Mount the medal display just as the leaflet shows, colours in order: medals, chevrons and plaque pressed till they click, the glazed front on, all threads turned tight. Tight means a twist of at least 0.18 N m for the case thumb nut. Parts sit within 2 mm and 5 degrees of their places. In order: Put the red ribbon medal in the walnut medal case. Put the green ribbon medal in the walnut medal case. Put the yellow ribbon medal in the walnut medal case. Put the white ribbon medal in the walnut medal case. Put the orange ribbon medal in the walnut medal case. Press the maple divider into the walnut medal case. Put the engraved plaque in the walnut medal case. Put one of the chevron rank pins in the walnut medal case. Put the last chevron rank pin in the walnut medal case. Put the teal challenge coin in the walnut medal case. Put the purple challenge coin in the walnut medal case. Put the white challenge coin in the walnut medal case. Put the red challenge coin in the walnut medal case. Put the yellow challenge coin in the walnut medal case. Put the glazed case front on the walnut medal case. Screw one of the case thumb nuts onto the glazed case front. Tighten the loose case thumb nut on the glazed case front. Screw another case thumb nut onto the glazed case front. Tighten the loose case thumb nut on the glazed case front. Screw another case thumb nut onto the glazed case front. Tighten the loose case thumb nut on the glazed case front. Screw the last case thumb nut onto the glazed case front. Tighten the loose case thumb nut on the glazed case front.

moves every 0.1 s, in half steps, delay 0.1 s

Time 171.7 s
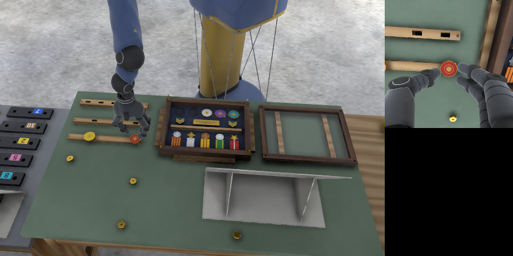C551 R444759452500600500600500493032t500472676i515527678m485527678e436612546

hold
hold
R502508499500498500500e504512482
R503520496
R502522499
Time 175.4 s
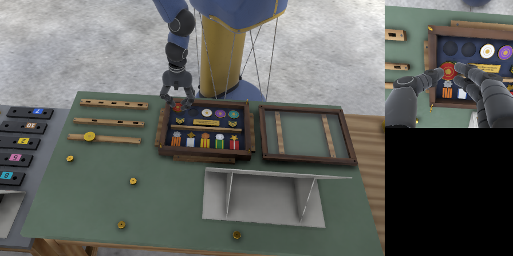C551 R489746478499600499600501494020t500479677i515520679m485521678e440598556

R558546538
R532550524
R515542512
R505526506
R502510504500502500500
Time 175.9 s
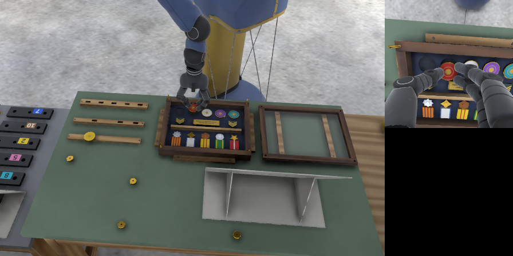C551 R503758486500600500600500494020t500479677i515520678m485521678e439607547

hold
hold
hold
R499504503
R499512503
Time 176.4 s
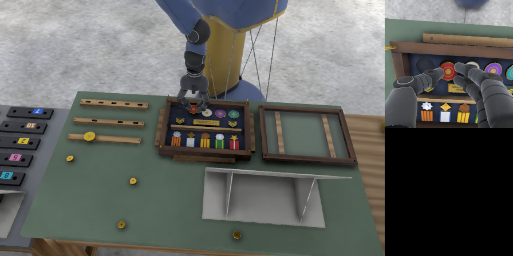C551 R503759486500600500600500493020t500479677i515520678m485521678e439608546

R499512503
R499506503
R502506504
R502508504
R502506504
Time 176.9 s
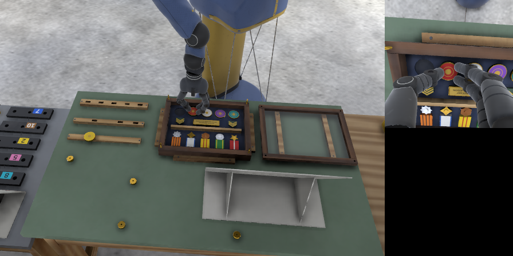C551 R503763486500600500600500493020t500479677i515520678m485521678e438611544

hold
hold
Rt500521490i500483493m500483493
R501496502t500511495i500492496m500491496
R501494502t500498499i500503499m500502499
R499490503t500494500i500506500m500505500
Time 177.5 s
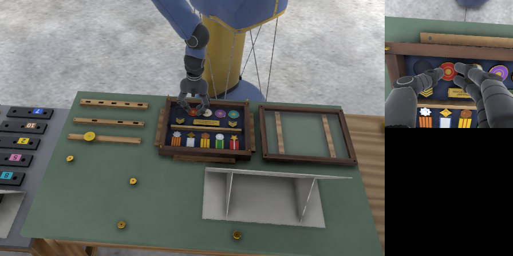C551 R503764486500600500600500493020t500478676i515520678m485521678e438611544

R499478503t500493500i500507500m500506500
R499466503t500495501
R494450501i500502500m500502500e506468524
R479436495e508458537
R453434488e500458547
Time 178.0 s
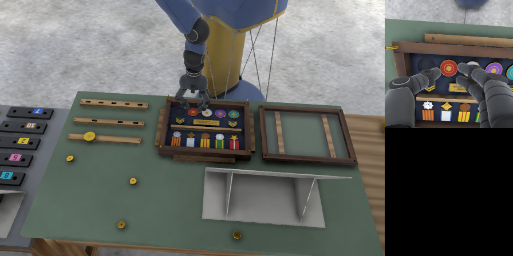C551 R502757486500600500600500493033t500472677i515527678m485527678e439606548

R427442481e496464549
R410464474e492478538
R401484470e492492524
R397494470e492500515
R397496470e493502508
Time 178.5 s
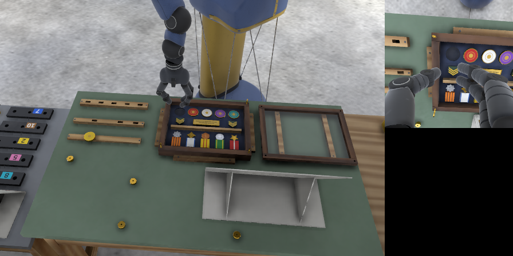C551 R482745480500600500600500493033t500472677i515527678m485527678e438597560

R400496471e495504503
R399496473e495506498
R399496473498498501500e495510494
R400496471e496512488
R400498471
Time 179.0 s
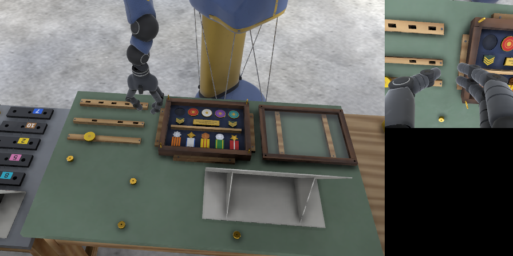C551 R453745471501600501600499494033t500472677i515527678m485527678e436597563

R400498471
R398496471
R398496471
R399498473
R399502473
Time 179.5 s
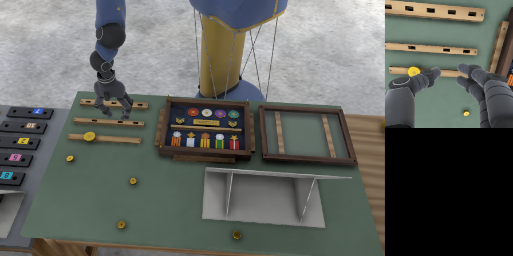C551 R424745462501600500600499494033t500472677i515527678m485527678e435601559

R403514473
R411530476
R436544481
R464552491
R484544499
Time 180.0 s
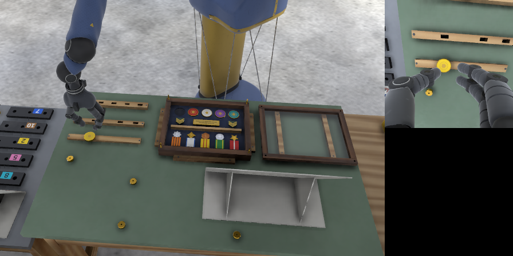C551 R400752455501600501600499494033t500472677i515527678m485527678e433611550

R496526502
R502510504
hold
hold
R501510502
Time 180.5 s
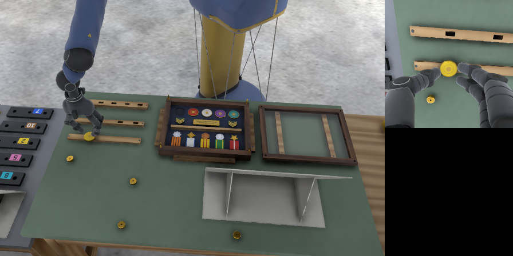C551 R397759454500600500600500494033t500472677i515527678m485527678e432616549

R502520499e501526479
R500522500500502500500
R501514502
R502506504
hold
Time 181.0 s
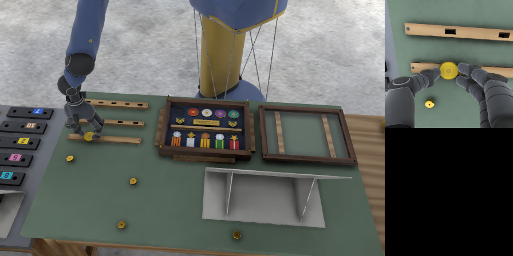C551 R397764454500600500600500493033t500472677i515527678m485527678e432619547

hold
hold
R501498502t500505500i500496500m500496500
R501500502
Rt500505500i500496500m500496500
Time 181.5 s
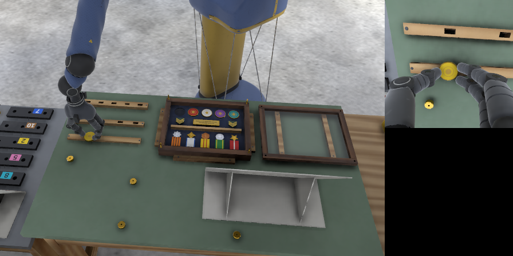C551 R398765454500600500600500493029t500474677i515525678m485525678e431619547

Rt500505500i500496500m500495500
Rt500506500i500496500
Rt500505500i500496500m500501500
R500498504t500501500i500499500m500499500
Rt500509496i500493498m500492498
Rt500518492i500486495m500485495
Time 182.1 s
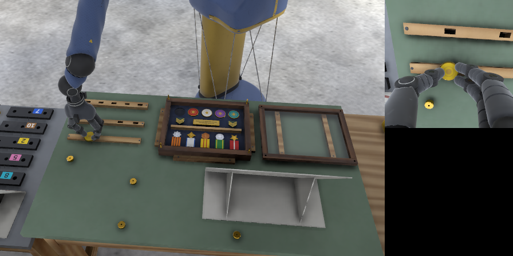C551 R397765454500600500600500493020t500480677i515522678m485522678e431619547

R502490504t500524488i500481492m500480492
R502478504
R504456503
R512438505
R530424514
R551424521
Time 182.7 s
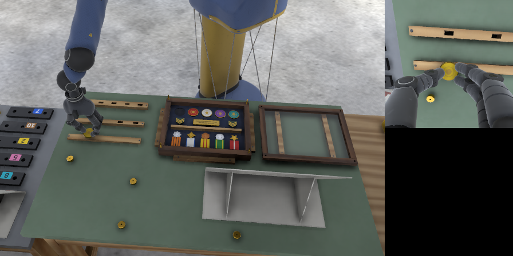C551 R398757454500600500600500493020t500480677i515522678m485522678e433614549

R570444527
R584470533
R590486535
R592494534e503484514
R592496536
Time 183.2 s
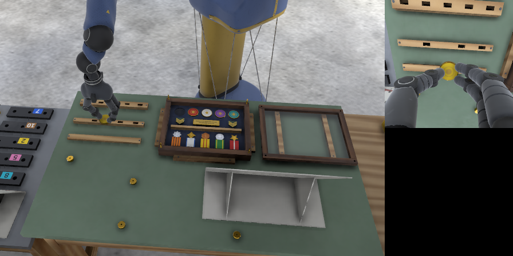C551 R418745461500600500600500493020t500480677i515522678m485522678e435602559

R593496538
R593496538
R593496538
R592496536
R592496536e504498498
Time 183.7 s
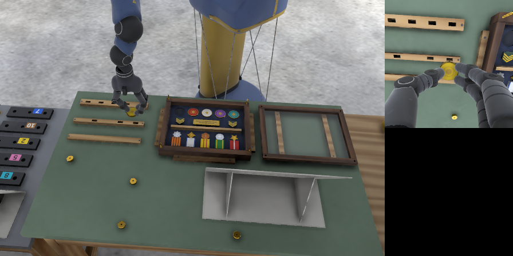C551 R444745471499600500600501493020t500480677i515522678m485522678e436597565

R593496538
R593496538
R592498538
R591502537
R587516534
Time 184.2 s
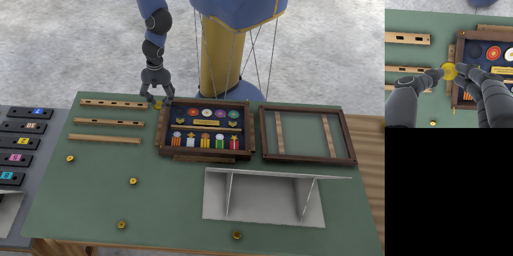C551 R469745480499600500600500493020t500480677i515522678m485522678e436596566

R579532531e501526462
R559544524
R537550515
R516542510
R505526506
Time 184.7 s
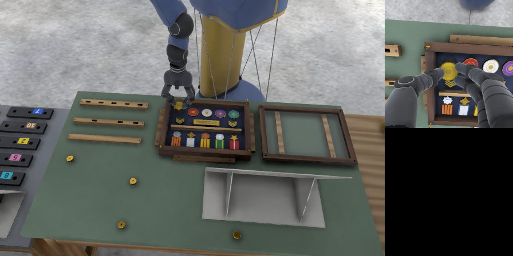C551 R488756487500600500600500493020t500480677i515522678m485522678e436602557

R500510504
hold
hold
R499502503
R497508504500498500500
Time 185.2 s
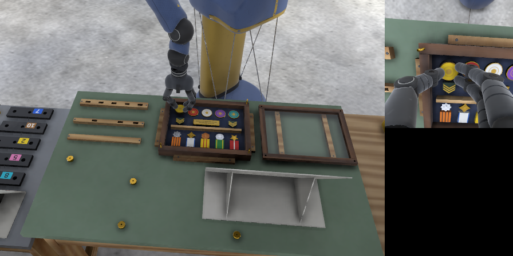C551 R488760487500600500600500493020t500480677i515522678m485522678e435605555

R497508504
R500506504
R502508504
R502508504
R501504502
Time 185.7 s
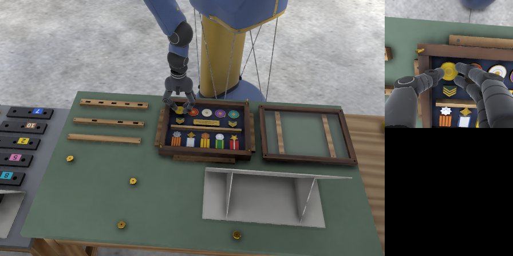C551 R488763488500600500600500494020t500480677i515522678m485522678e435607553

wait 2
Rt500524489
Rt500517493i500487495m500486495
R501492502t500503497i500497498m500496498
R501488502t500493500i500504500m500503500
R502480504t500492500i500505500m500505500
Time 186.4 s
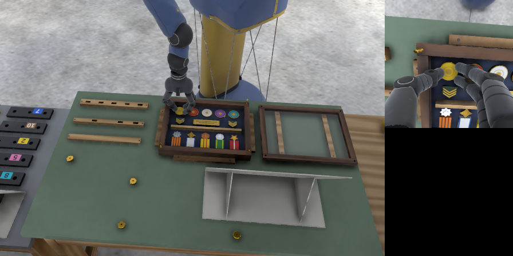C551 R488763487500600500600500494020t500479676i515522678m485522678e435608553

R504468503t500492501i500506500
R510450502t500497500i500503500
R521436498500498500500i500501500m500501500
R547434491500484500500e523472497
R572442488500470500500
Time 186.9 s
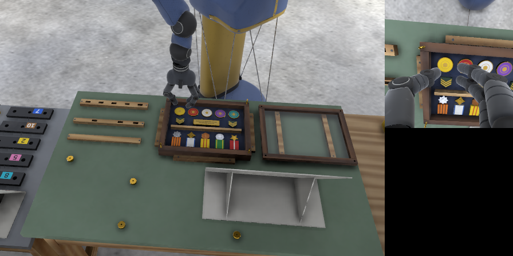C551 R492751487500600500600500496033t500472676i515527678m485527678e436602557

R588464484501464502500
R596484482500464500500
R601494482502464499500e544510432
R601496482502462499500e552504431
R601496482499462498500e558500434
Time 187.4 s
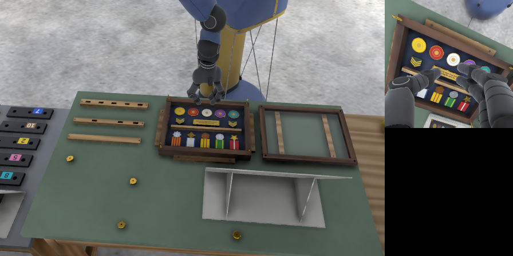C551 R517745481499600500595501530033t500472676i515527678m485527678e448599544

R601494482499464498500
R599494483499464498500
R598496481499464498500
R598496481498462496500
R601494482498462496500
